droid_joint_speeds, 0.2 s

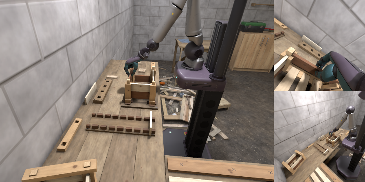R joints -17 15 -10 136 -163 13 172, 448 51 144, 9 1 -100, 100 -3 9, 5, tips 15 36 125, 24 56 126, 6 57 125, -10 43 56, -22 42 51. Torso joints 719. Base. Camera 326 1038 606, 7 -86 -51, -100 -9 3

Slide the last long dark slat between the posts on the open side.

[0.66, 0.45, 0.71, 0.01, 0.13, 0.51, -0.23, 1.00, 0.000, 0.000, 0.000, 0.000, 0.000, 0.000, 0.000, 0.000, 0.000, 0.000, 0.000, 0.000, 0.000, 0.000, 0.000, -0.002, 0.000, 0.000, 0.00]
